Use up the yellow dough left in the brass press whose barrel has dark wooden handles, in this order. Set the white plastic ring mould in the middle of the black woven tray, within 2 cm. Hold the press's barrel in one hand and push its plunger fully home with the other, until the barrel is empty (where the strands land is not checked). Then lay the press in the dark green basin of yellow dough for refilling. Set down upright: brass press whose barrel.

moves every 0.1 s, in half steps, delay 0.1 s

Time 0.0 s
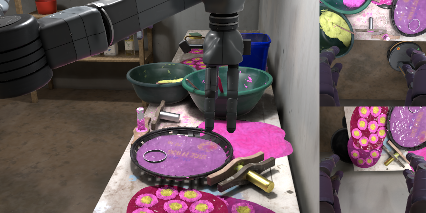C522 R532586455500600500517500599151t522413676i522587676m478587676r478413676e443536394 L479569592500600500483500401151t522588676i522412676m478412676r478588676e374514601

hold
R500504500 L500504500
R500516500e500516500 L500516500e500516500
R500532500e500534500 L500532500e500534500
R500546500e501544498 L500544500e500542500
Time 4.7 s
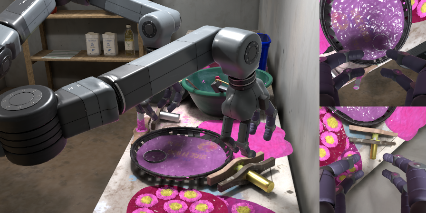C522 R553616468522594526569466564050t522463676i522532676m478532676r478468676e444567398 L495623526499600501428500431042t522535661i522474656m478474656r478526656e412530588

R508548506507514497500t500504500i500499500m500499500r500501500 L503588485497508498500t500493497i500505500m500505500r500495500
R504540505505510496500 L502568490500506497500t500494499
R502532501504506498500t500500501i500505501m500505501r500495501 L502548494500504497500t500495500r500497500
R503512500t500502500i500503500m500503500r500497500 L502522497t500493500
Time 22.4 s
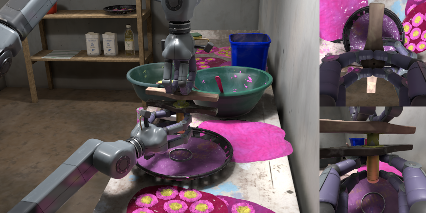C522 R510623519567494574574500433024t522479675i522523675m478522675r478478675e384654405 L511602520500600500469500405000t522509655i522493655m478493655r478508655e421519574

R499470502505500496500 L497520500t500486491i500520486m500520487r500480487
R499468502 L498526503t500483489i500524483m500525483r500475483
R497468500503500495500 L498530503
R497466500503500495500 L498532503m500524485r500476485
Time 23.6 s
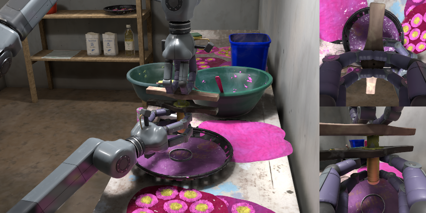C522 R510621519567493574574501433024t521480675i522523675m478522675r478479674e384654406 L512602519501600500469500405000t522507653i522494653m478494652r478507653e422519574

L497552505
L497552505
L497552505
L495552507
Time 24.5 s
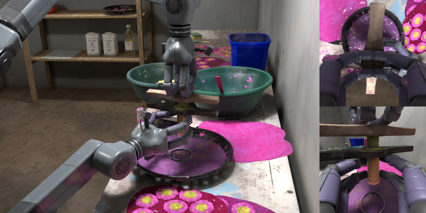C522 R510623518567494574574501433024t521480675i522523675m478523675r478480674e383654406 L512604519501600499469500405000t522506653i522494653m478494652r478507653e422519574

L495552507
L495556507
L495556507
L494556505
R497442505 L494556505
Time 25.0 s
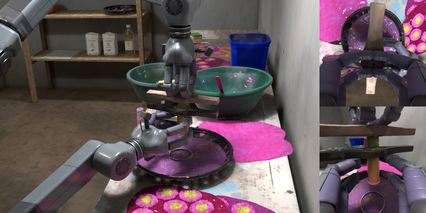C522 R510624518567494574574501433024t521480675i522523675m478523675r478480674e383654406 L512604519500600499469499405000t522506653i522494653m478494652r478507652e422520574

L494556505
L495556507
L495558507
hold
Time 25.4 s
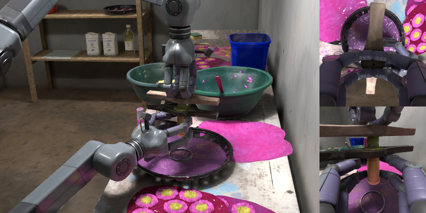C522 R510624518567494574574501433024t521480675i522523675m478523675r478480674e383654406 L512605519501600499469499405000t522506653i522494653m478494652r478507652e422520574

Rm500459479 L494556505
R500498500500500500500 L498498499500500500500
hold
L500512500
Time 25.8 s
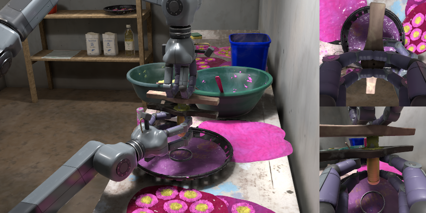C522 R510623518567493574574501433024t521480675i522523675m478523675r478479674e383654406 L512604519500600499469499405000t522506654i522494654m478494653r478507654e422519574

Lm500525483r500474483
hold
R497498500 L497504500i500524483
R494494501498500499500 L492496504500500497500t501487491i500521486m500522485r500478485
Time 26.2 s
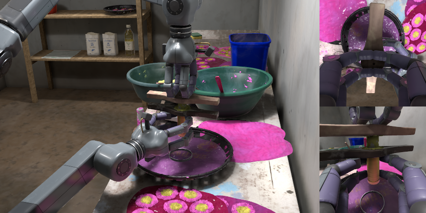C522 R511624518567494574574501433024t521480675i522523675m478523675r478479674e383654406 L512604519500600499469499405000t522506654i522494654m478494654r478507655e422520574

R490492503496500495500 L487490508498500496500t501491494i500515490m500516489r500484489
R485494507491500491500 L479490512496500492500t500495496i500510494m500511493r500489493
R483498507490500490500 L474492516492500490500t500499499i500504498m500505497r500495497
R481500506488500489500 L471496517489500488500t500503500i500499500m500500499r500500499
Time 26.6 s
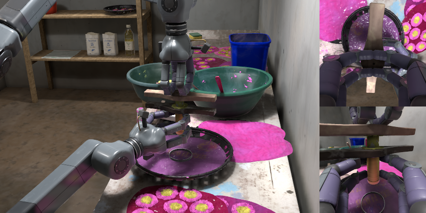C522 R509623519567494574574496433024t521480675i522523675m478523675r478479674e383654406 L509603520503600497469499405000t522507654i522494654m478494655r478507655e418520578

R484502506488500489500 L471500517489500488500t500502500i500498500m500500499r500500499
R487502505491500491500 L476500513492500490500m500500499r500500499
R489502502495498494500 L483500507495500494500t500499499i500502498m500503498r500497498
L492500501t500492495i500512492m500512492r500488492
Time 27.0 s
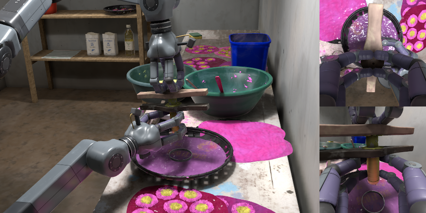C522 R505623521566494575573485434024t521480675i522523675m478523675r478479674e381655405 L504602524513599490469494405000t522510655i522492655m478492655r478509655e407528589

Lt500486490i500521485m500521484r500479484
Lt500486489i500520484m500521483r500479483
R500500500 Lt500491493i500514490m500515489r500484489
Lt500495496i500509494m500510493r500490493
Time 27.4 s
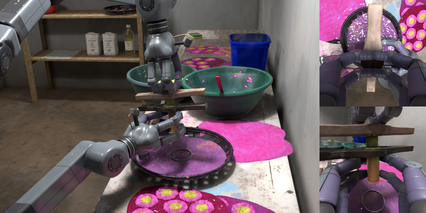C522 R504623521566494575574483434024t521480675i522523675m478523675r478479674e382655404 L503602524513598489469493405000t522507652i522494653m478494653r478507653e406530591

Lt500499499i500503498m500504497r500496497
R500496500 L500502500t500503501i500497501m500498500r500501500
R500494500 L501506498t500504502i500495502m500496502r500503501
R498490499501500498500 L500510497r500503501
R497486500 L500510497t500499500i500501500m500501500r500500499
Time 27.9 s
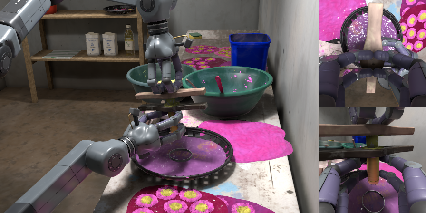C522 R504623521566494575574483434024t521480675i522523675m478523675r478479674e382655404 L503603524513598489469493405000t522511654i522491654m478491654r478509654e406530590

R497480500502500497500 L498514499t500492496i500512493m500512493r500489493
R498474503 L500518500t500485491i500522486m500521486r500479486
R498472503505500496500 L500522500t500485491i500522485m500522485r500477485
R495466504 L501526498t500486492i500521486m500523486r500477486
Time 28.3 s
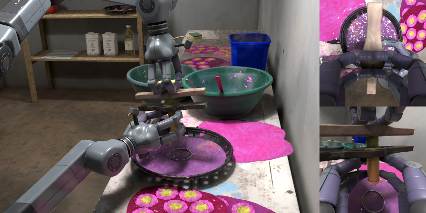C522 R504622521566494575573483434024t521480675i522523675m478523675r478479674e382655404 L503604524514598488469493405000t522508651i522494651m478494651r478507651e406530591

R495462504 L500528497t500486493i500522487m500523487r500478488
R494458505505498493500 L498530499t500504504i500496504m500495505r500505505
R493456507 L498534499t500500504i500499504m500499505r500501505
R494454508 L500536500m500500504
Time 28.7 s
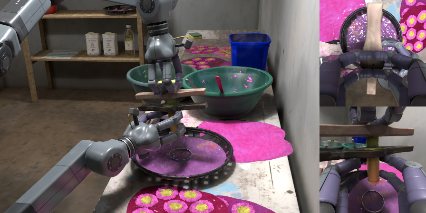C522 R504623520566494575573483434024t521480675i522523675m478523675r478480674e382655404 L503604523514598489469493405000t522508652i522494652m478494652r478508651e407530590

Li500500504
R493452507507498493500 Lr500500504
L498536499t500499503i500501503
Lt500503503i500497503m500496504r500499504
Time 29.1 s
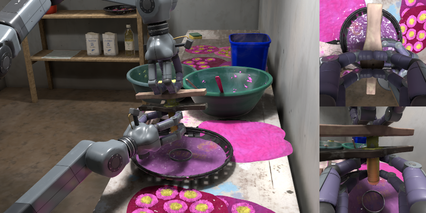C522 R504623521566494575574483434024t521480675i522523675m478523675r478480674e381655404 L503604523514598488469493405000t522507653i522493653m478493652r478507652e406530590

hold
L498540499
L500546500t500502502i500500501m500499502r500501502
L500550500t500495498i500510496m500509497r500492497
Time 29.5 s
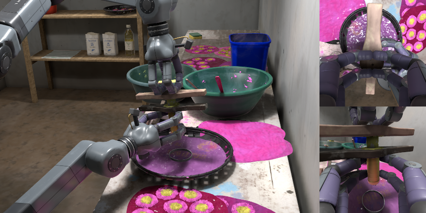C522 R504623521566494575573483434024t521479675i522523675m478523675r478480674e381655404 L503604523514598488469493405000t522507653i522492653m478492652r478506652e407530590

L500550500t500489494i500519489m500518490r500484491
L498550499t500487493i500522487m500521488r500480489
L498550499
hold
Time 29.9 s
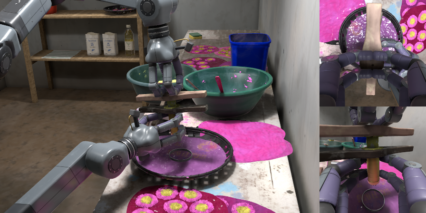C522 R505624520566495575574483434024t521479675i522523675m478523675r478480674e381655404 L503606523514598488469493405000t522506651i522493651m478492650r478506650e407530590

L500548500
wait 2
L498550499
L498554499
R500498500500500500500 L500498500500500500500
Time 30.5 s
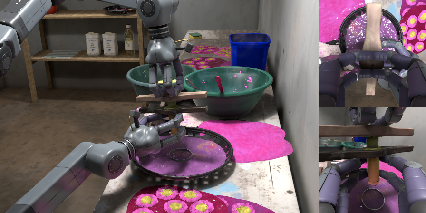C522 R505625520566495575574483434024t521480675i522523675m478523675r478480674e381655404 L504606523514598488469493405000t522506651i522493651m478492650r478506650e407530590

hold
Lt500487492i500521486m500522486r500479487
Lt500486491i500522485
hold
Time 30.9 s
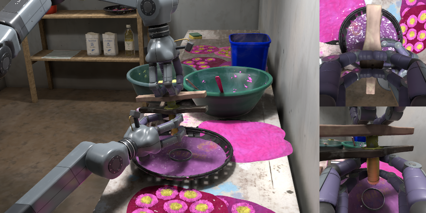C522 R505625520566496575574483434024t521479675i522523675m478523675r478479674e381655404 L504605523514598488468493405000t522506653i522494653m478493653r478506653e407530590

Lm500522485
R497490500501500498500 L496508502r500478486
R498484503 L497512505
R498476503504500498500 L498514503502500501500
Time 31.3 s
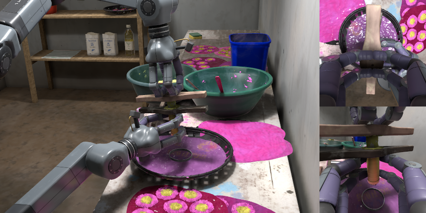C522 R505625520566495575574483434024t521479675i522523675m478523675r478479674e381655404 L504605523514598488468493405000t522506653i522494653m478493653r478506653e407530590

R496470502505498496500 L497516500
R496466502505498496500 L497522500
R496462502506500495500 L497526500
R497458505 L499528502
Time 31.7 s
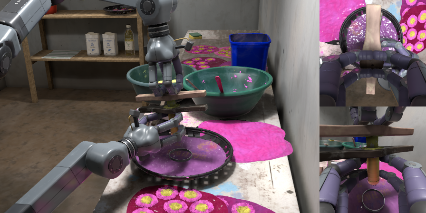C522 R504624520566495575574483435024t521479675i522523675m478523675r478480674e381655404 L503605523514598489468494405000t522506653i522494653m478493653r478506652e407530590

R497454505506498495500 L499532502
R495454504
R494452505 L497536500
R494452505
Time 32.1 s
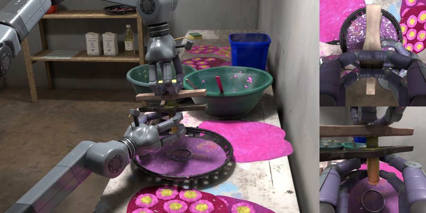C522 R505623521566494575574483435024t521479675i522523675m478523675r478480674e382655404 L504604523514598489468494405000t522506653i522493653m478493652r478506652e407529590

R494450505507498493500 L499538502
hold
hold
hold
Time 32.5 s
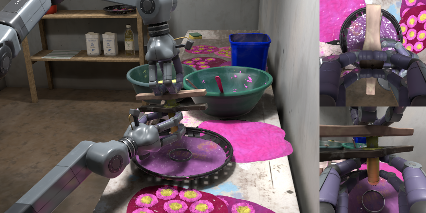C522 R504623521565494575574483435024t521479675i522523675m478523675r478480674e382655404 L504604523514598489468494405000t522506652i522493653m478493652r478506652e407529590

L497542500
L499548502
L500550500
L500550500
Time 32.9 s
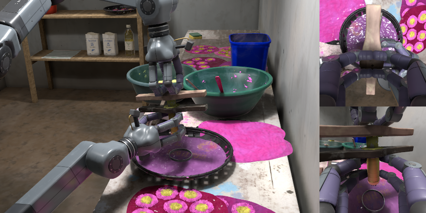C522 R505624520565494575574483435024t521479675i522523675m478523675r478480674e382655404 L504605523514598489468494405000t522506652i522493653m478492652r478506652e407529590

L497550500
R493444507 L497550500
L499550502
R500498500500500500500 L500498500500500500500m500523487
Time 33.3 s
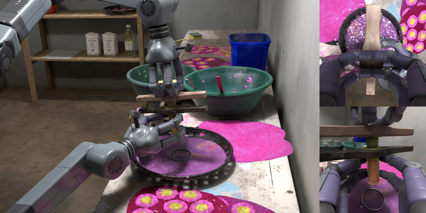C522 R505625520566495575574483435024t521479675i522523675m478523675r478480674e381655403 L504606523514598489468493405000t522506652i522493652m478492652r478506651e407530590

hold
Lm500523485
Lt500486491r500478485
hold
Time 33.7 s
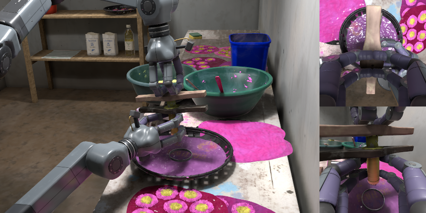C522 R505624520566495575574483435024t521479675i522523675m478523675r478479674e381655404 L504605523514598489468493405000t522506653i522494653m478493654r478506653e407529590

R497494500 L497504500i500523484
R499486502501500498500 L495508504500500500500
R498478503502500497500 L495510504
R498472503 L496514502
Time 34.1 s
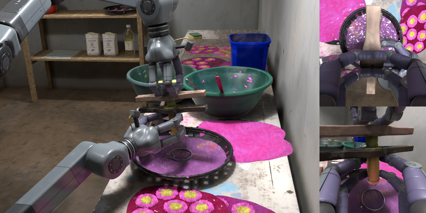C522 R505624521565495575574483435024t521479675i522523675m478523675r478479674e381655404 L504605523514598489468493405000t523506653i522493653m478493654r478506653e407530590

R496468502505500496500 L497520500
R496464502 L497524500
R497460505508498496500 L497528500500500503500
R497456505 L497532500
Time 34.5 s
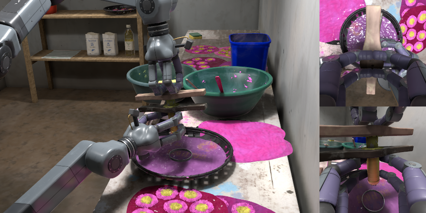C522 R504623521566494575574483435024t521479675i522522675m478523675r478480674e381655404 L503604523514598488468493405000t523506653i522493653m478493653r478506653e407530590

R497456505 L498538499
R495454504506500495500 L498540499i500523485
R495452504 L497542500
L497544500
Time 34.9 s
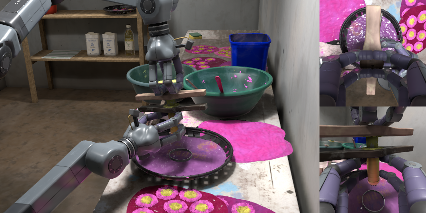C522 R504623520566494575574483434024t521479675i522523675m478523675r478480674e381655404 L504604523514598488468493405000t523506653i522493653m478493653r478506652e407529590

L497548500
R495450507 L497550500
L497552500
L497554500
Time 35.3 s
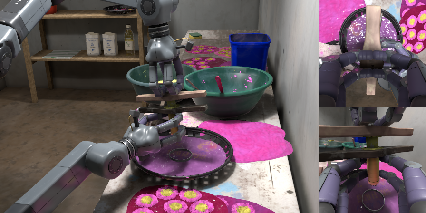C522 R504624520566494575574483434024t521479675i522522675m478523675r478480674e381655404 L504605523514598488468493405000t523506653i522493653m478493652r478506652e407530590

L497554500
R500498500500500500500 L500498500500500500500
hold
hold
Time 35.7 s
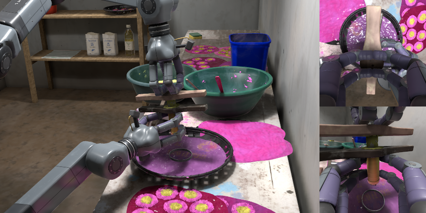C522 R505624520566494575574483434024t521479675i522523675m478523675r478479674e381655404 L504604523514598488468493405000t523506654i522494654m478493654r478506653e407529590

Li500523484
L498504499
R498494499503500500500 L497500498501500498500
R497484498507500497500 L493490493504500498500
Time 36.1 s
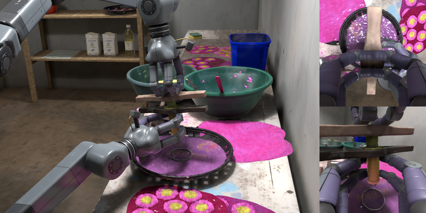C522 R505624520566495575574483434024t521479675i522523675m478523675r478479674e381655404 L504605523514598488468493405000t523506654i522494654m478493654r478506653e407529590

R495474494508500496500 L489480488510498497500
R494466491512498494500 L485470482513498495500
R494460491515498493500 L483464479515498496500
R496460492516500494500 L485464480515498496500
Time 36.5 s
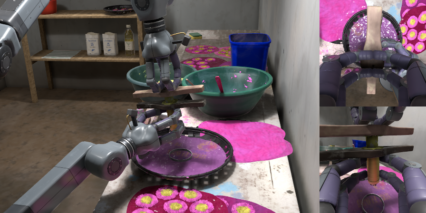C522 R504620519565488575574485434024t521479675i522523675m478523675r478479674e380655403 L502600521517598495469500405000t523506653i522494654m478493654r478506653e406525587

R497466493513500495500 L487470484512500496500m500523484r500478484
R496474495511500495500 L488480489510500497500t499485490
R498480496508500496500 L491488491507500497500
R498482499 L495502497
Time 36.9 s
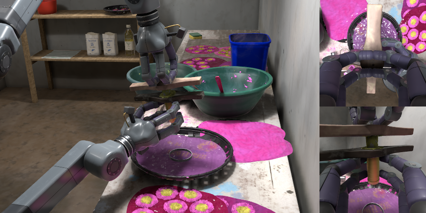C522 R502612518564477573573488433024t521479675i522523675m478523675r478479674e379655404 L500593517520598505470511405000t522506653i522494654m478493654r478506653e406517582

R498484499503500500500 L498512499
R497480500504500498500 L499520502
R497474500 L499524502
R496470499 L499526502
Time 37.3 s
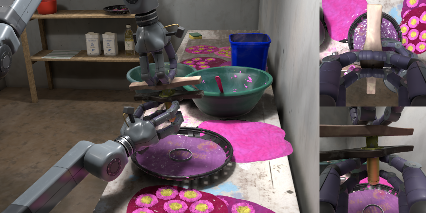C522 R502612517564476573573489433024t521479675i522523675m478523675r478479674e379655404 L500593517521598505470512405000t521506653i522494653m478493653r478506653e405516582

R496464499505498496500 L499530502
R494462501 L500532503
R494460501 L500534503
R493456503505500493500 L499536504
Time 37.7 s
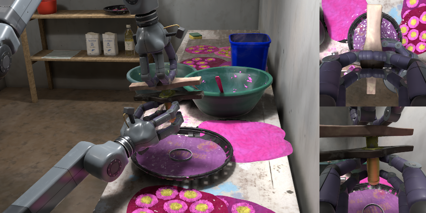C522 R502612517564476573573489433024t521479675i522523675m478523675r478480674e379655403 L500593516521598505470512405000t521506653i522494653m478493653r478506653e406516582

hold
hold
hold
L502546504
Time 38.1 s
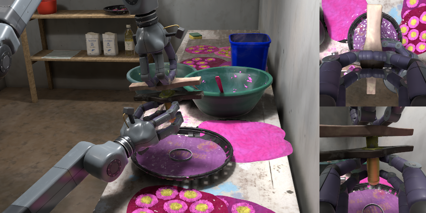C522 R502612517564476573573489433024t521479675i522523675m478523675r478480674e379655403 L500593516521598505470512405000t521506653i522494653m478493653r478506653e406516582

L502552504
L501550506r500478486
hold
hold
